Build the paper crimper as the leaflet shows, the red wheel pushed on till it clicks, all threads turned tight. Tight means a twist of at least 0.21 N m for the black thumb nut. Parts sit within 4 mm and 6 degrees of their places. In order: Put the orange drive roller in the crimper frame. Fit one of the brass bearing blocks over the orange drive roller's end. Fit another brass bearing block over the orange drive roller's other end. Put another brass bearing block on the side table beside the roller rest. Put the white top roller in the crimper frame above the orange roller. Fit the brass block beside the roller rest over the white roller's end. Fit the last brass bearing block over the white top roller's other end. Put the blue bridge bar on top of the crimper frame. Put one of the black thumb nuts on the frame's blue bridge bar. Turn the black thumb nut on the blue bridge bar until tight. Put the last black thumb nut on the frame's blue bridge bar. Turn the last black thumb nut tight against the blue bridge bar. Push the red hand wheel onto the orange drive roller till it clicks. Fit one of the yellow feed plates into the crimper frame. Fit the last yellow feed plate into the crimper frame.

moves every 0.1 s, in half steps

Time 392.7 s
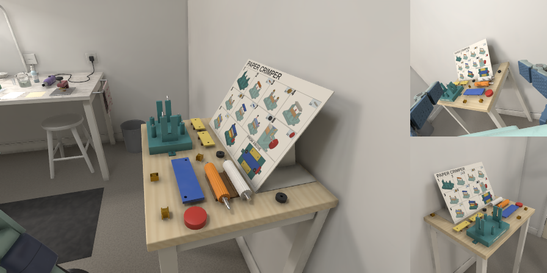C529 R453521255566507574572522434138e376442239

hold
R508508506500496502500
R522518518500488504460
R540534534498480508460
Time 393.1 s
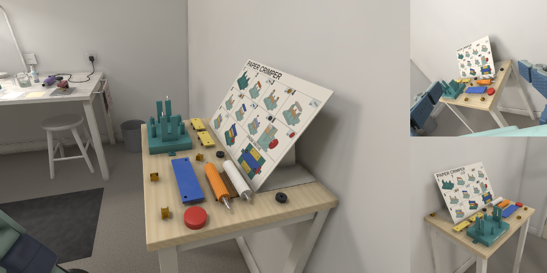C529 R456524258562508578575524438134e379444238

R558550550494472510460
R568558562490466512460
R571560571484466514460
R569558575480468514460
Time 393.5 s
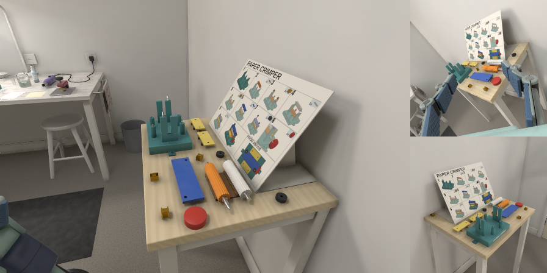C529 R471536272538520590586527457082e396451234

R567558578476468512460
R565556580474466508469
R563550584472466506500
R557544590472468504500e584508549
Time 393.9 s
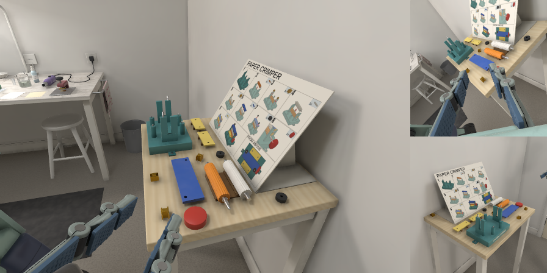C529 R485548290512540591594526477043e418455240

R551542600472464500500e582508557
R545538600472464498500e578506567
R545536604470466494500
R543542600472470492500
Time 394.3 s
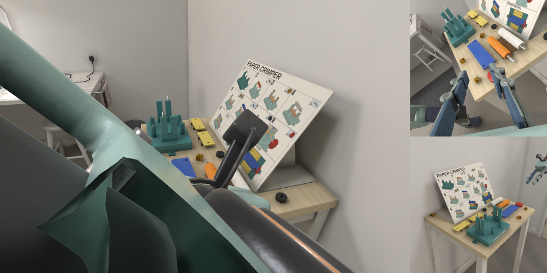C529 R495557313489558581598520499043e436457255

R541554594474474490500
R539564592478476488500
R537566592480478486500
R535564592480480482500
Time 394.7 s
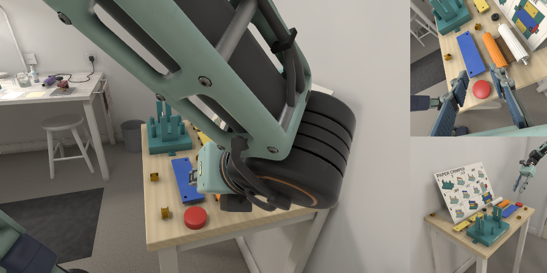C529 R504571333481572567598513515043e450463271

R533560592482482482500
R529548584486486484500
R523534572488488484500
R518518554490492486500
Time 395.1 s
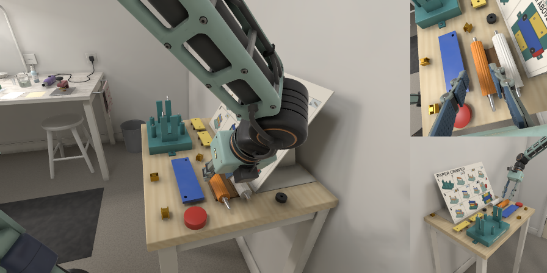C529 R509580351482580557597503525043e457469287

R512508540494494490500
R506504522
R502502508500500498500
hold
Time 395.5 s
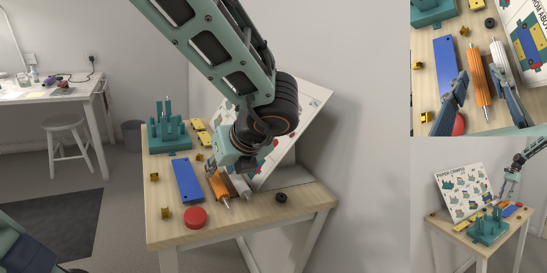C529 R511581355484582555596500527043e458469292

hold
hold
E511500
E536500
E567500
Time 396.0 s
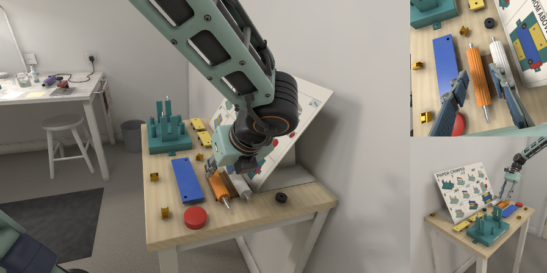C529 R511581355484582555596500527043e458469292

E590500
E593500
E573499
hold
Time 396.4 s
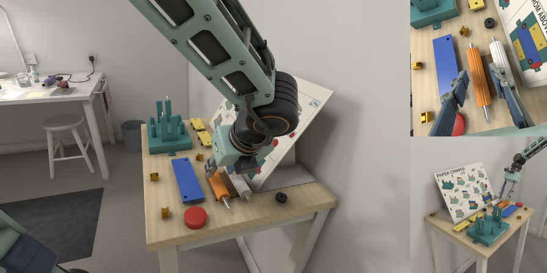C529 R511581355484582555596500527043e458469292

hold
hold
hold
hold
hold
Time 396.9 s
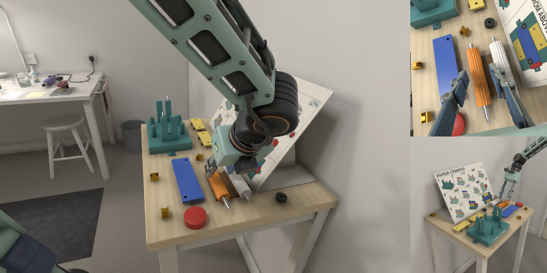C529 R511581355484582555596500527043e458469292

hold
R493520505496500498500
R487538511495500497500
R488540509496500500500e508516506
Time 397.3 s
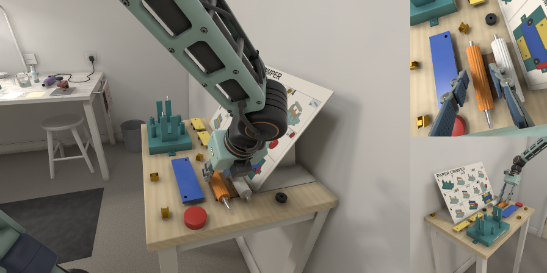C529 R509586357485583553596500527043e459470293

R494530503e507516499
R500516500
hold
hold
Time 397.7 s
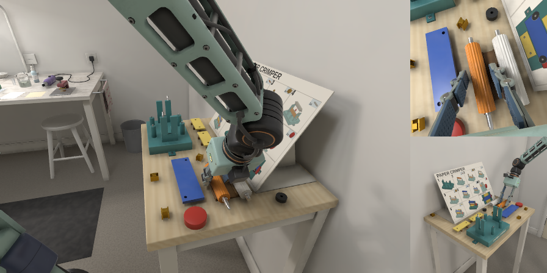C529 R509589357485583553596500527043e460472293

R499500502500500500481
hold
hold
hold
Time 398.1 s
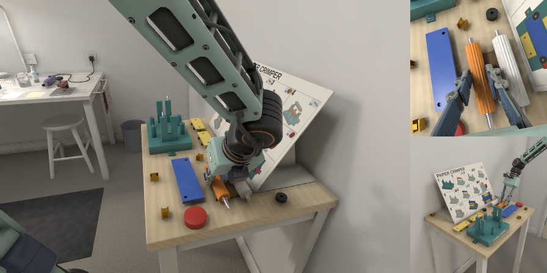C529 R509589357485583553596500527030e460472293

hold
hold
R498500499500500500493
R498500499500500500504
hold
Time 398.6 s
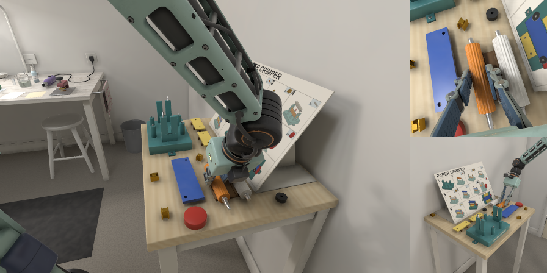C529 R509589357485583553596500527029e460472293

hold
hold
hold
R499476502
R496448507
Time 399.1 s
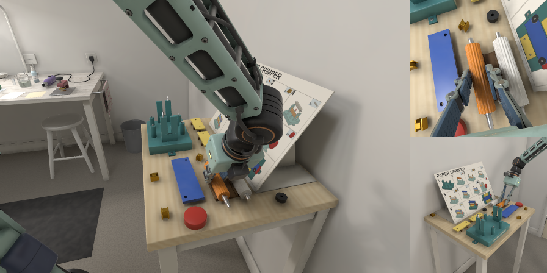C529 R508586357485583553596500527029e459471293

R486424526
R470414547
R458420566
R451430578500500500500
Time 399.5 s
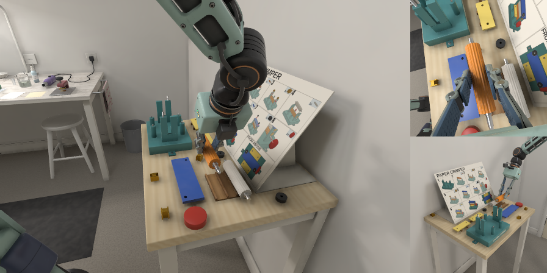C529 R501569368485584553596500526029e452457298

R445440589
R442448591
R441458593
R441464593e475476539
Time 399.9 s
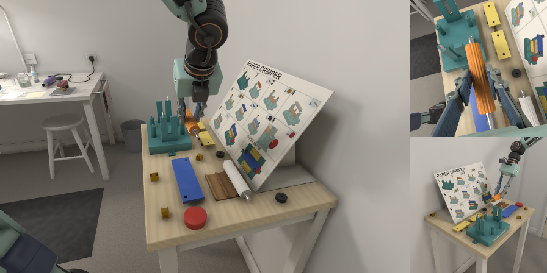C529 R488559389485584552596500526029e445447307

R440468595
R439474597
R439482597
R439490597
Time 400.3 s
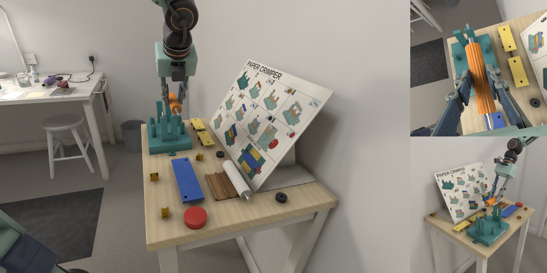C529 R474554410485584552596500527029e439444318

R448504581
R460518562
R479528534
R495528509
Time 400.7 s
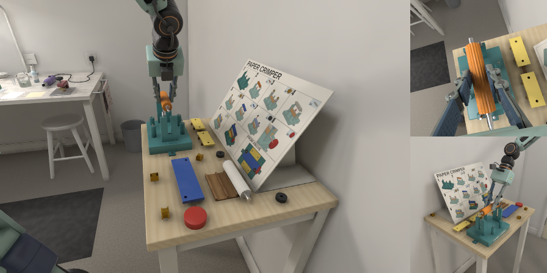C529 R467559422485584552596500527029e438446327

R501518498
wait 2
R500498500
hold
R500502500
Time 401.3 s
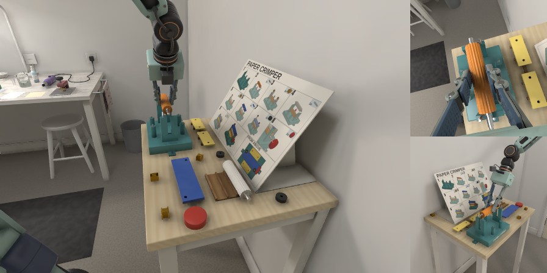C529 R467560422485584553596500527029e439447327

R501508498
R501516498
R500526500
R500536500
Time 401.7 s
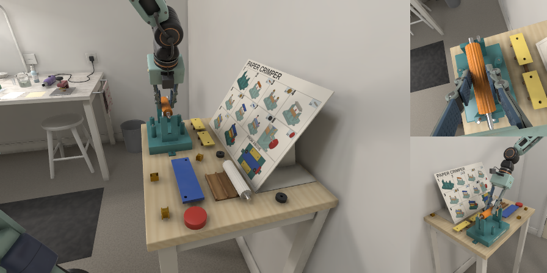C529 R467564422485584553596500527029e441449328

R500542500
R500544500
R498542499
R499536497
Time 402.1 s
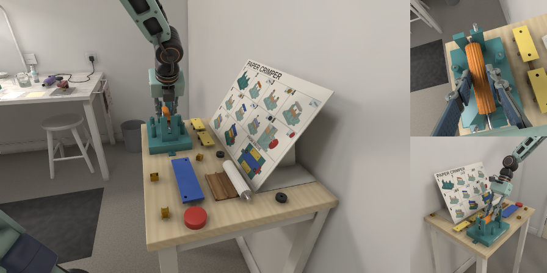C529 R467574422485584553596500527029e445455329

R501526498
R500518500
R500510500
hold
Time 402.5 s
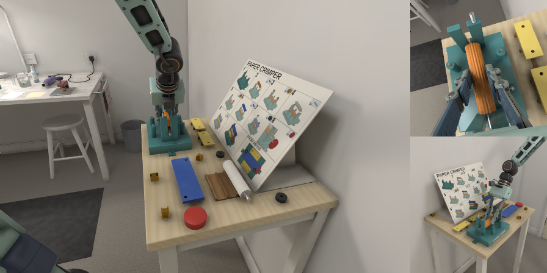C529 R467578422485584553596500527029e447458330

hold
R500500500500500500512
hold
hold
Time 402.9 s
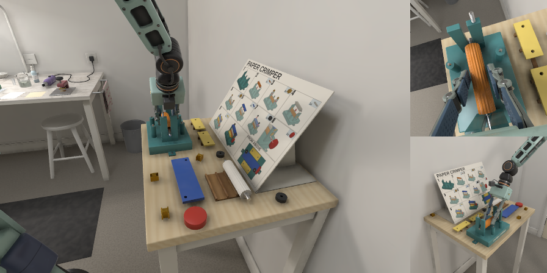C529 R467578422485584553596500527041e447458330

hold
R498496499
R498476499
R496456498499496497500
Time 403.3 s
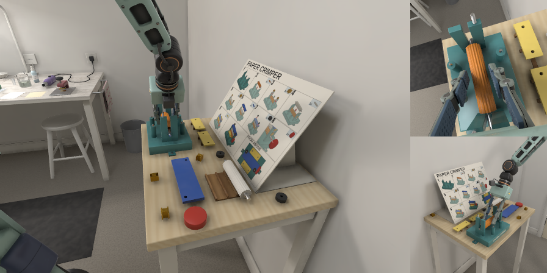C529 R467576422485584553596500527042e446457330

R484446491497484489500
R469448481491468479500
R465458463486446467500e450446500
R467468451482428458500e451452499
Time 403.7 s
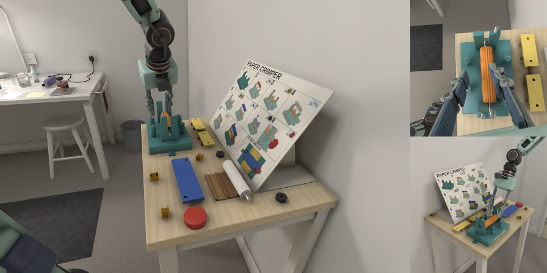C529 R462565417487589544586488550042e437445329

R479478441479420459500e456462501
R487486439478418465500
R497492435476414469500
R504496434473414474500
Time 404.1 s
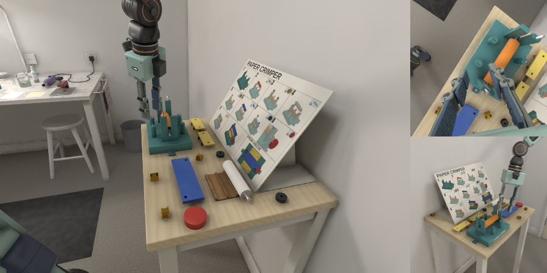C529 R459562403492597523535481592042e429439329

R508496434473414479500
R509500432473414483492
R513502430472412489500
R515504431469412495500
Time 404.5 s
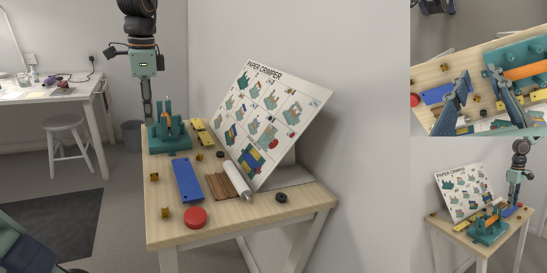C529 R461561388498600500468500595033e428437328

R518508428469414499500
R519510426469416504500
R523512424466416509500
R526516423463414514500e527522501
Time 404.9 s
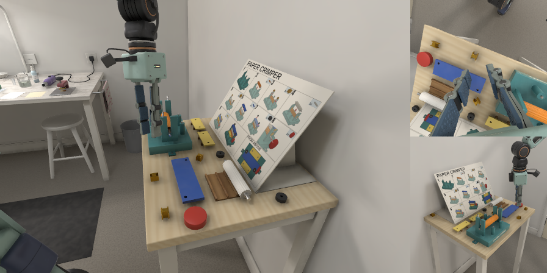C529 R465563372504597476417516554034e431440328

R528522418463416519500e532528499
R531528412463420523500
R533536409464428524500
R533546409470438522500
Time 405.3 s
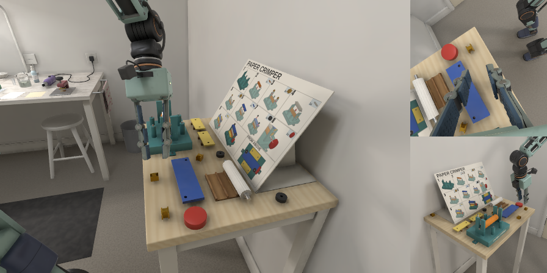C529 R472569353510589455401507492034e438446328

R530552423481464515500
R524554443
R514548465
R506536480
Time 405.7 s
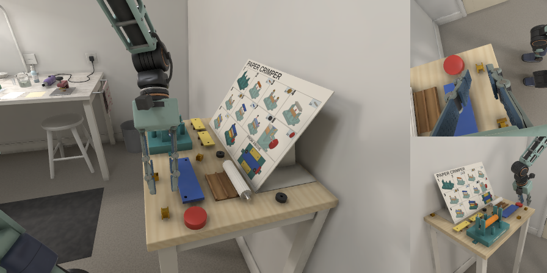C529 R477581340511585449403499476034e444452327

R502520492
hold
hold
hold
hold
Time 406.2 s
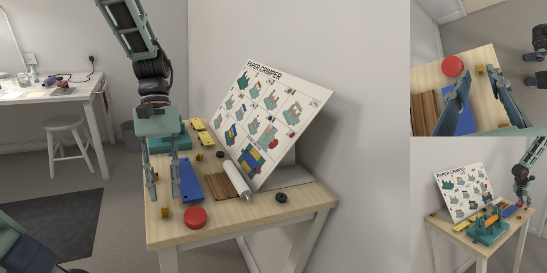C529 R478583338512585449403499477034e445454327

R502518492
R501536485500498500500
R500538487
R498526495
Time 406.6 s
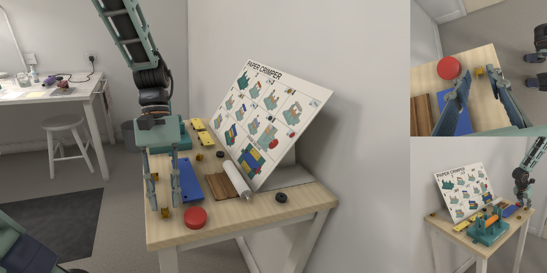C529 R478589336512585449403499476034e447457328

R498514499
hold
hold
R500500500500500500478
hold
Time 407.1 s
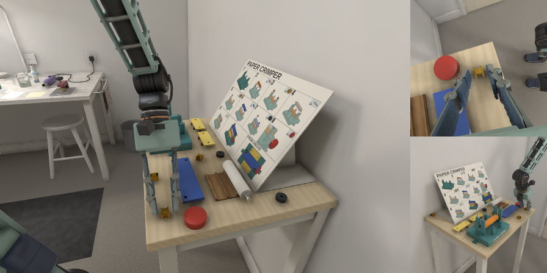C529 R478591336512585449403499476033e448458328

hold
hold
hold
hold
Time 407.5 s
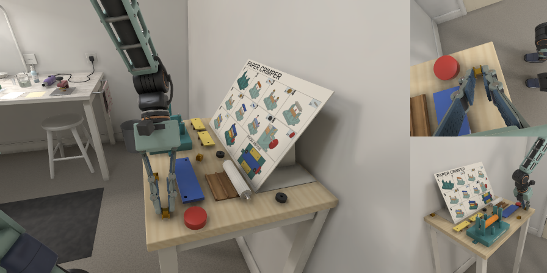C529 R478591336512585449403499476016e448458329

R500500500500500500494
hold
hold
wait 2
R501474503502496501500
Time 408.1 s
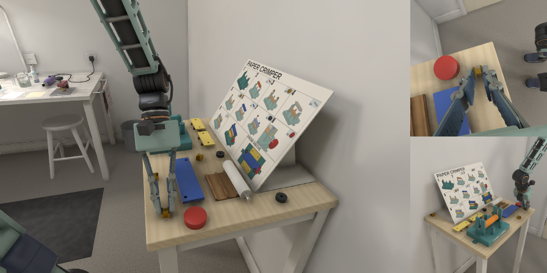C529 R478590336512585449403499475016e448458329

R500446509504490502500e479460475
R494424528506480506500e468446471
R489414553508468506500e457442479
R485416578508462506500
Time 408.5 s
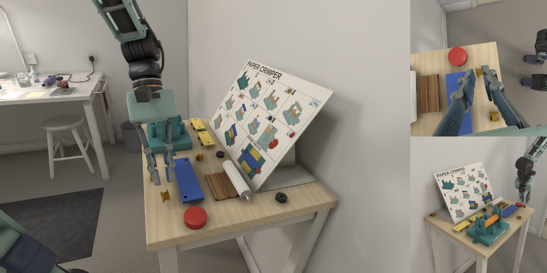C529 R476573345518588457410498457017e441447323

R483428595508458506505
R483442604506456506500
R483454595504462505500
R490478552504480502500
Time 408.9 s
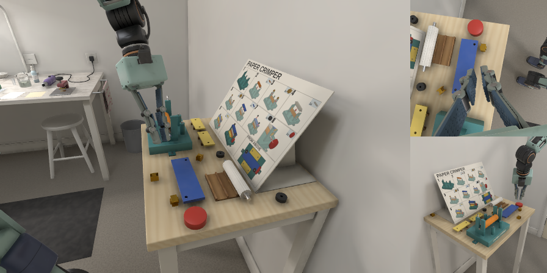C529 R472562365526591467426497433012e433441325

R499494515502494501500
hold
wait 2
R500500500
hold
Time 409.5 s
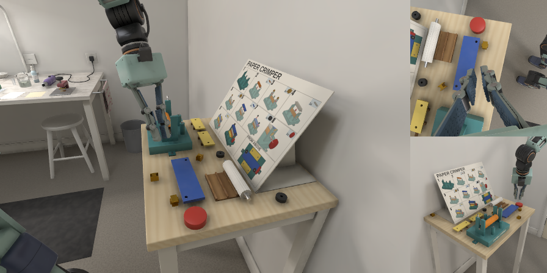C529 R473561365526591468426497432012e433440325

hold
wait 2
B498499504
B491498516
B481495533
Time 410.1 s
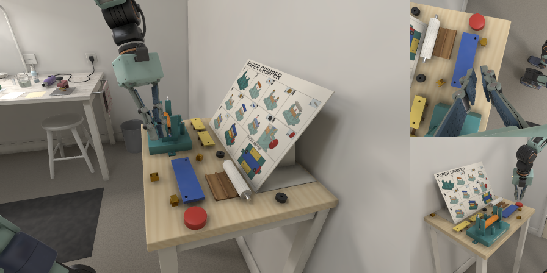C529 R468562368527591469428497430012e431440326

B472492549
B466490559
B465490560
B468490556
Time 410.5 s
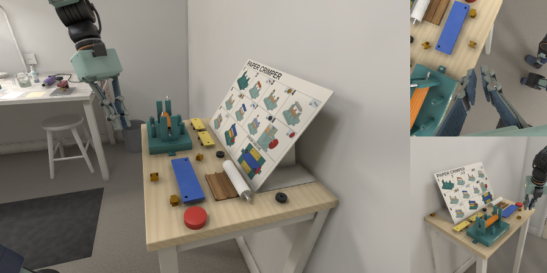C529 R440561380532591474442497419012e413440332

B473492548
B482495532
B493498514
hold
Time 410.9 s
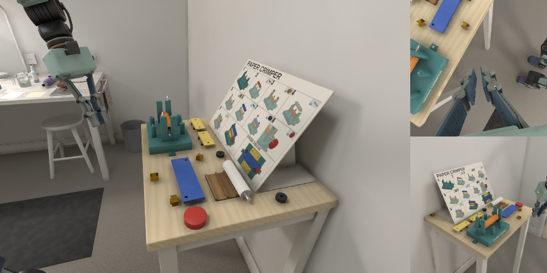C529 R427561384535591477449497414012e401440334

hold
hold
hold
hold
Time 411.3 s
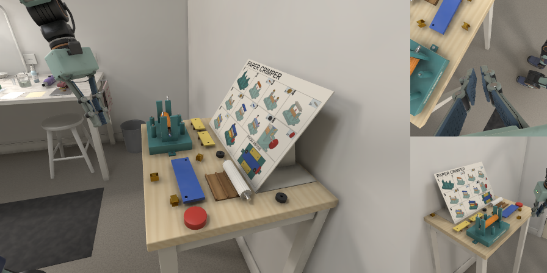C529 R428561384534591476448497414012e401440334

R506488494510516493500
R515478484521534484500
R531480469534550477500
R546488453544562473500
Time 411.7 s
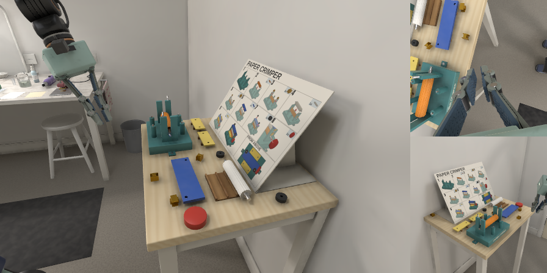C529 R433558379540590483427520434012e396435329

R556498443548568474500
R562504437552570476524
R562512440554566480500
R558516445551560483500
